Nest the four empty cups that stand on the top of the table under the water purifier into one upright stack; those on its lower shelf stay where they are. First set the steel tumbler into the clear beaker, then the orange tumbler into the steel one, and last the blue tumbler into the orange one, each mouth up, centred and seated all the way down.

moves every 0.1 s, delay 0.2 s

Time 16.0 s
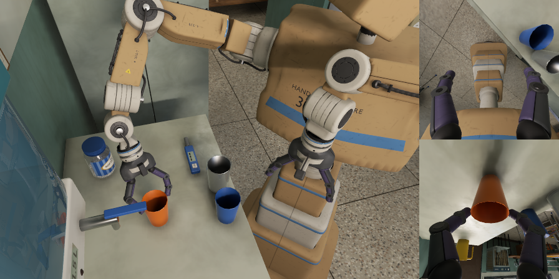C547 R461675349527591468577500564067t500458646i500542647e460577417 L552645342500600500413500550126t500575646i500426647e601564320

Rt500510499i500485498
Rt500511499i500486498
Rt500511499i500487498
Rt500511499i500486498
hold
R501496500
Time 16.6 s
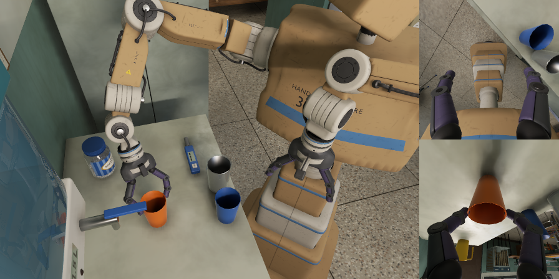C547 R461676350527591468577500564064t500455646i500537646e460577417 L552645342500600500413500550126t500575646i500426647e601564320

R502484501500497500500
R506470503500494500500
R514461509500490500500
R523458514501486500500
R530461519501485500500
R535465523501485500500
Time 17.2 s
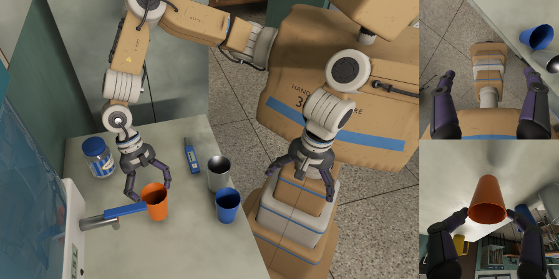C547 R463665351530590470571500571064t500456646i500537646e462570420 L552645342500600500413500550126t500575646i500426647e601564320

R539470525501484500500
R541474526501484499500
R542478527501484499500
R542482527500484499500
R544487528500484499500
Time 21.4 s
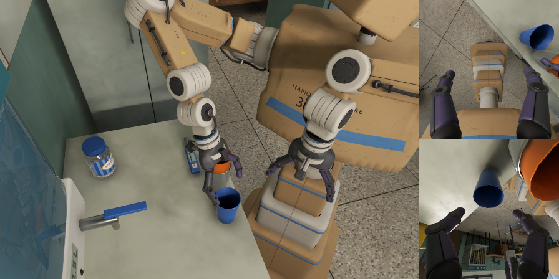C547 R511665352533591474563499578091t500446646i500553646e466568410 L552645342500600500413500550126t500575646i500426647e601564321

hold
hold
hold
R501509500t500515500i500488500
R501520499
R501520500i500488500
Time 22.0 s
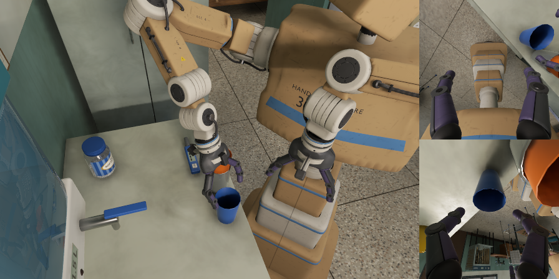C547 R511667352532591473564500576091t500446646i500553647e465569409 L552645342500600500413500550126t500575646i500426647e601564321

R501515501t500504500i500490500
R501507501t500490500i500498500
R501501500499500500500t500494500i500494500
Rt500501500i500491499
Rt500510499i500483498
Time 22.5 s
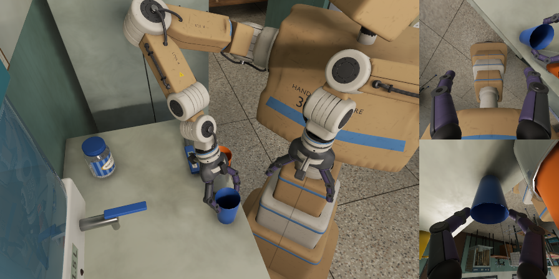C547 R511675351532591473564500577067t500457646i500541647e464575405 L552645342500600500413500550126t500575646i500426647e601564321

R502499501t500510499
Rt500510499i500486498
Rt500510499i500486498
hold
R501496500
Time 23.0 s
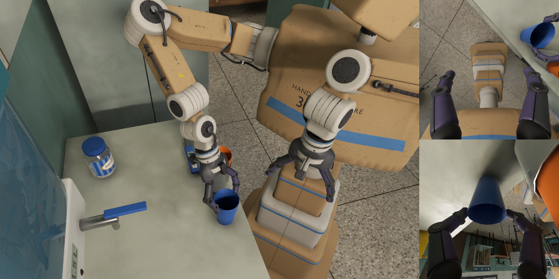C547 R511676351533590473564500577064t500455646i500536646e464575405 L552645342500600500413500550126t500575646i500426647e601564321

R501486500500498501500
R501473500500496501500
R502461500500493500500
R502454502500490500500
R501452504500488500500e504482519
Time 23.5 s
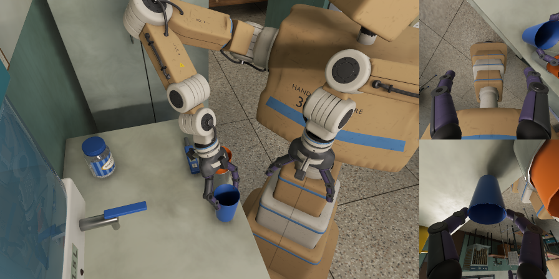C547 R511668351533591474561501579064t500456646i500536646e465571407 L552645342500600500413500550126t500575646i500426647e601564321

R500452506501488500500e502488519
R499451510501488500500e504486521
R498455517501488500500
R497461525501488500500
R496467533501488500500
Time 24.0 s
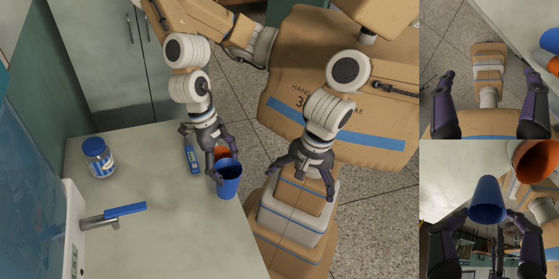C547 R510640356538591482541501591064t500456646i500536646e468559422 L552645342500600500413500550126t500575646i500426647e601564321

R495481540501488500500
R494493543501488500500
R495501537501490500500
R497505526501493500500
R499504514501495500500
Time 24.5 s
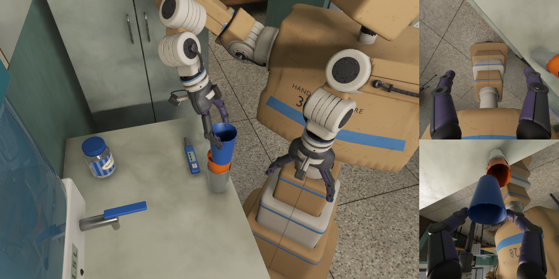C547 R507631375541591490523501597064t500456646i500536646e468558438 L552645342500600500413500550126t500575646i500426647e601564320

hold
R502499501
hold
hold
hold
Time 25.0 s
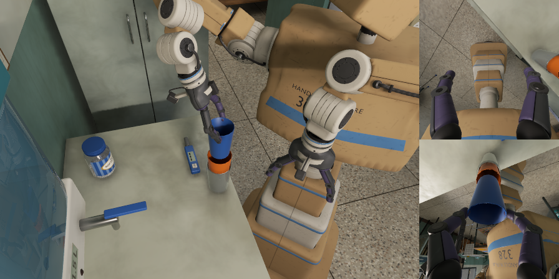C547 R506633380542591493517500599064t500456646i500536646e467561443 L552645342500600500413500550126t500575646i500426647e601564320

R501513501
R500528501500501501500
R500533501
R501529500
R501521501
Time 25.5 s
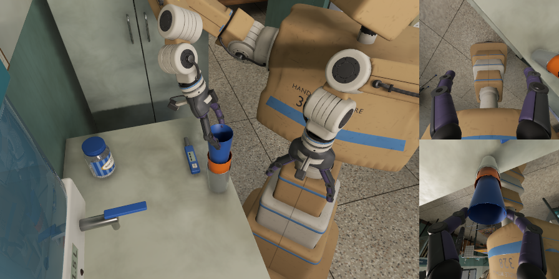C547 R506643380541591493518500598064t500456646i500536646e465564440 L552645342500600500413500550126t500575646i500426647e601564320

R502513501t500507500i500489499
R502505501t500502500i500496500
Rt500499500i500501500
Rt500497500i500503500
Rt500495500i500505500
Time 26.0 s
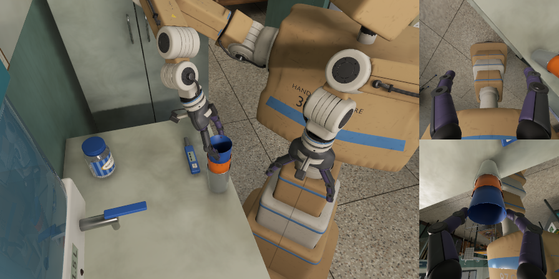C547 R506650380541591492518500598065t500455646i500537647e463566437 L552645342500600500413500550126t500575646i500426647e601564320

Rt500492500i500513500
Rt500495500i500510500
Rt500501500
Rt500503500
hold
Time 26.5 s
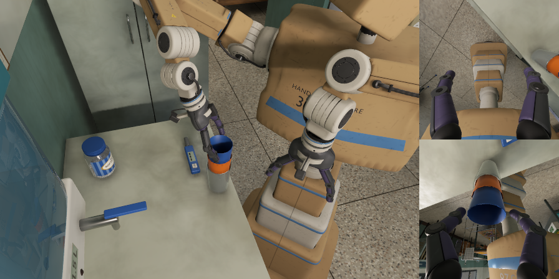C547 R506650380541591492518500598083t500449646i500549647e463566437 L552645342500600500413500550126t500575646i500426647e601564320

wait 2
R501489500t500496500i500505500
R501478500
R502468501t500496500i500504500
R502460501
R502458500
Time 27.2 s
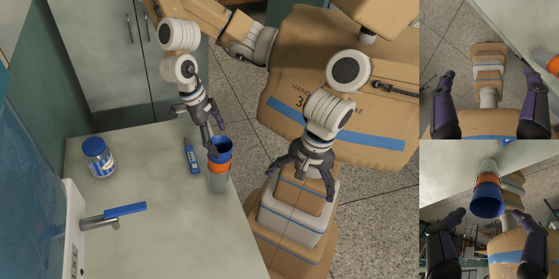C547 R505642380541591492518500598089t500447646i500553647e465563441 L552645342500600500413500550126t500575646i500426647e601564320

R502460500
R501467500
R501476500
R502488500
hold
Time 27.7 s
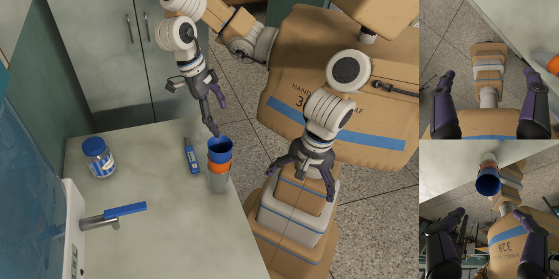C547 R505625380541591492518501598091t500446646i500553647e470557445 L552645342500600500413500550126t500575646i500426647e601564320

R502498500
hold
R502500501t500509500i500495500
R502505500t500515500i500488500
R502510499t500513500
R502515499t500506500i500488500
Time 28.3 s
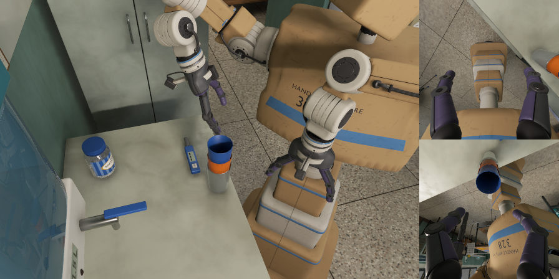C547 R506623380541591492518500598088t500448646i500553647e471556445 L552645342500600500413500550126t500575646i500426647e601564320

R502519499t500502500i500489500
R502521499t500502500i500495500
R502521499t500504500i500495500
R502520499t500505500i500497500
R501518499t500501500i500499500
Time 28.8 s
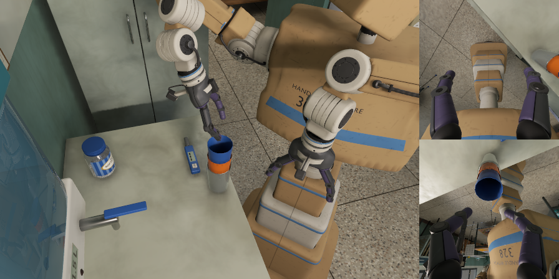C547 R506633379541591493518500598059t500460646i500536647e468559442 L552645342500600500413500550126t500575646i500426647e601564320

R502515499t500504499i500494499
R502511499t500501500i500499500
R501507500t500504500i500494499
R501504500t500501500i500501500
hold
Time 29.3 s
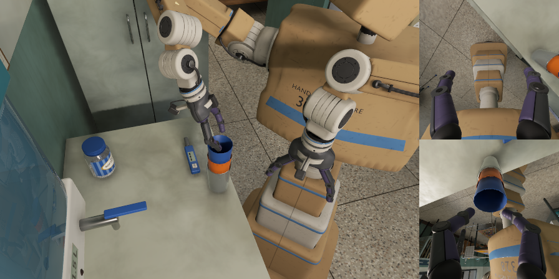C547 R506642378541591493518500598050t500465646i500532646e466562438 L552645342500600500413500550126t500575646i500426647e601564320

R502499501
hold
hold
Rt500498500i500503500
R502502501
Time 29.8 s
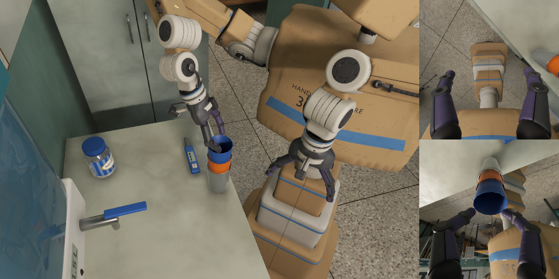C547 R506644379541591492518500598049t500467646i500532646e466562438 L552645342500600500413500550126t500575646i500426647e601564320

R502505502
R502505502
R502504501
R502504500
R501504500i500500501
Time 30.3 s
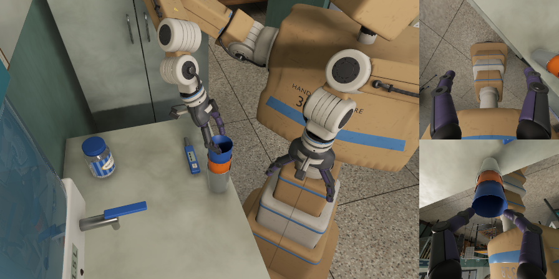C547 R506646379541591493518500598054t500465646i500535646e465563438 L552645342500600500413500550126t500575646i500426647e601564320

R501503500
R501503500499500500500
Ri500499502
hold
hold
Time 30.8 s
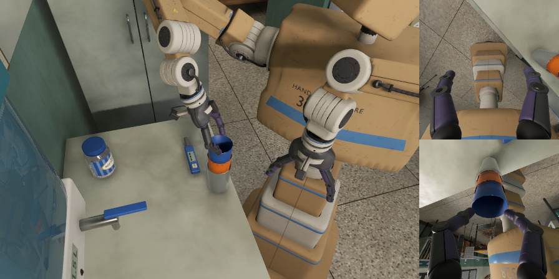C547 R506647379542591493518499598055t500465646i500536645e465563437 L552645342500600500413500550126t500575646i500426647e601564320

hold
Ri500498502
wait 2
R502495501i500498502
R501485501t500493500i500505502
R500473501t500481500i500519500
R499465501i500518499
R495462502
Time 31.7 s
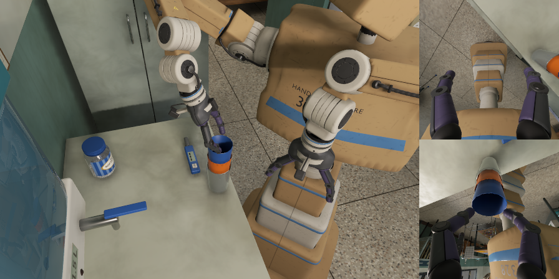C547 R506644379542591493518499598055t500464646i500536648e466562439 L552645342500600500413500550126t500575646i500426647e601564320

R490464503
R487469503
R487475502
R491483502
R495490502
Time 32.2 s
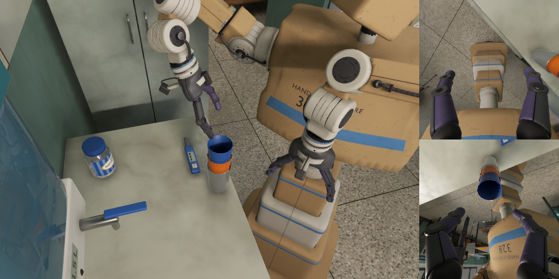C547 R500624380542591492518501598090t500446646i500553647e472556446 L552645342500600500413500550126t500575646i500426647e601564320

R498494501
hold
hold
hold
hold
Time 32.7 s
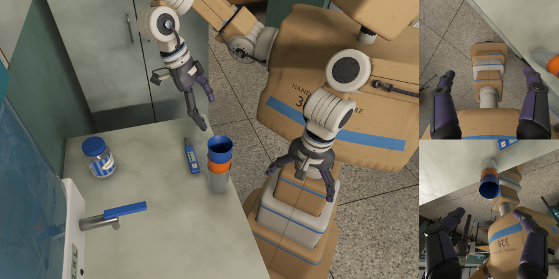C547 R497621381541591492518500598091t500446646i500553647e473554446 L552645342500600500413500550126t500575646i500426647e601564320

hold
R502500501
hold
hold
hold
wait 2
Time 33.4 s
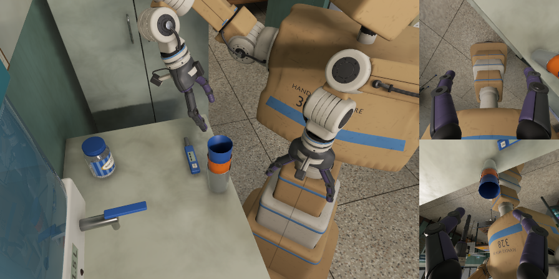C547 R497621381541591492518500598091t500446646i500553647e473555446 L552645342500600500413500550126t500575646i500426647e601564320

hold
hold
hold
hold
hold
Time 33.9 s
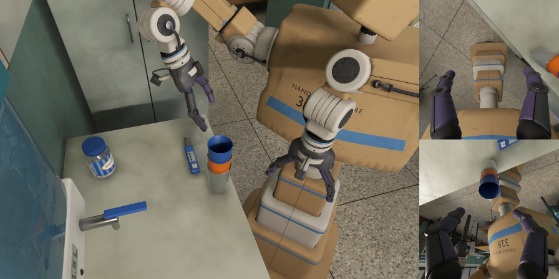C547 R497621381541591492518500598091t500446646i500553647e473555446 L552645342500600500413500550126t500575646i500426647e601564320

done
